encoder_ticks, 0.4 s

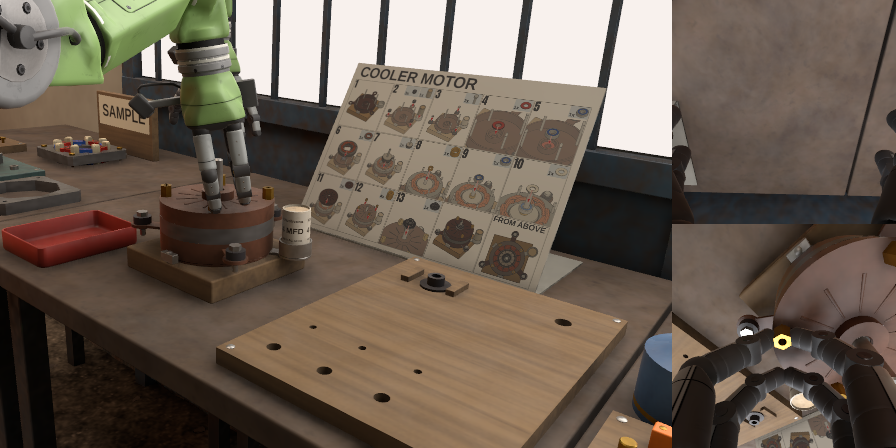R joints -39 -34 75 67 37 -128 12, 393 6 101, 17 -6 -98, 33 94 0, 7, tips 18 -12 146, 18 11 146, -18 5 145, -18 -5 145. L joints 20 -1 64 43 129 136 37, 523 358 125, 0 0 -100, -31 95 0, 126, tips 19 86 139, 18 -86 139, -18 -86 139, -18 86 139. Torso joints 724. Base. Camera 81 -681 307, 54 79 -30, 83 -55 6
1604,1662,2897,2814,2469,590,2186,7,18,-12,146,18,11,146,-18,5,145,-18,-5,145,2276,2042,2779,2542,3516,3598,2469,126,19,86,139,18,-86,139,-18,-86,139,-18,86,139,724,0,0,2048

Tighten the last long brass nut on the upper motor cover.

1598,1676,3012,2624,2514,509,2862,0,18,1,140,18,-9,137,-18,-11,137,-18,11,137,2276,2041,2776,2545,3520,3594,2472,126,19,87,139,18,-87,139,-18,-85,140,-18,87,139,727,0,0,2048
